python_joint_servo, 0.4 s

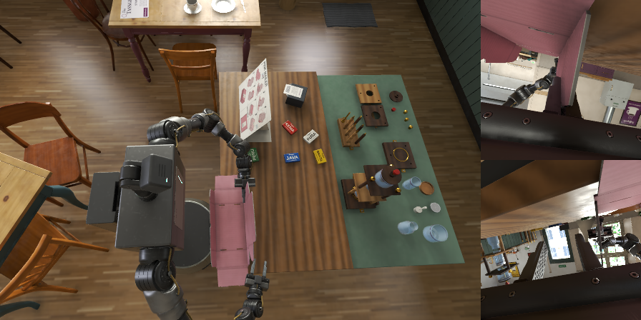R joints 34 56 -76 87 -13 34 38, 467 -240 834, 26 91 -33, -96 28 0, 44. L joints 28 39 -57 94 -42 20 26, 414 77 851, -1 -95 -32, 100 -1 -1, 3. Torso joints 802. Base. Camera 308 -255 2249, 6 38 -92, 100 -6 4
right.servo_j([0.597, 0.977, -1.322, 1.515, -0.219, 0.601, 0.657])
right.gripper.move(0.044)
left.servo_j([0.493, 0.684, -1.001, 1.637, -0.726, 0.350, 0.462])
left.gripper.move(0.003)
torso.move(0.802)
base.move(0.000, 0.000, 0.000)

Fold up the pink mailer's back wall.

right.servo_j([0.582, 1.000, -1.324, 1.548, -0.229, 0.597, 0.671])
right.gripper.move(0.055)
left.servo_j([0.492, 0.683, -1.005, 1.631, -0.721, 0.343, 0.447])
left.gripper.move(0.000)
